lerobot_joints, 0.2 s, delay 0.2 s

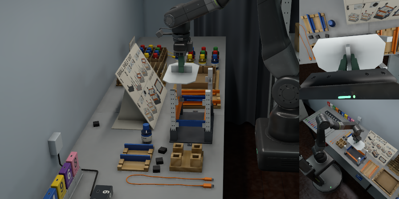R joints 19 26 89 0 64 -18, 467 -209 291, 1 0 -100, -2 -100 0, 11. Torso joints 526. Base. Camera 283 1454 936, 17 -89 -42, -98 -17 -5
{"j1.pos": 19.1, "j2.pos": 26.4, "j3.pos": 88.8, "j4.pos": 0.3, "j5.pos": 64.4, "j6.pos": -17.8, "grip.pos": 10, "t1.pos": 526.1, "forward.pos": 0.0, "left.pos": 0.0, "turn_left.pos": 0.0}

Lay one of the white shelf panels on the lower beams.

{"j1.pos": 25.6, "j2.pos": 30.5, "j3.pos": 94.9, "j4.pos": -0.3, "j5.pos": 54.6, "j6.pos": -25.7, "grip.pos": 0, "t1.pos": 526.1, "forward.pos": 0.0, "left.pos": 0.0, "turn_left.pos": 0.0}
